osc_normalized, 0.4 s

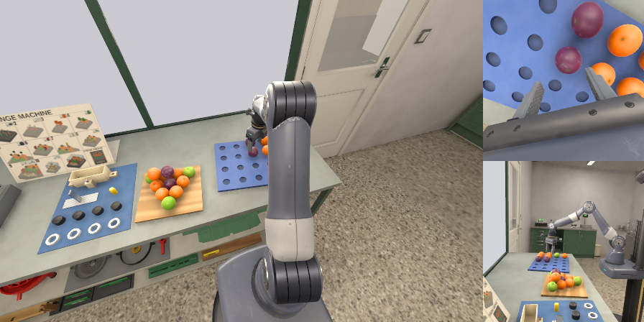R 605 -117 106, 7 6 -100, 55 -83 -1, 70. Base. Camera 17 130 703, 63 -19 -75, -29 -96 0

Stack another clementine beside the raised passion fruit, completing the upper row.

[0.036, -0.449, -0.087, 0.007, -0.003, -0.056, -0.26, 0.000, 0.000, 0.000]
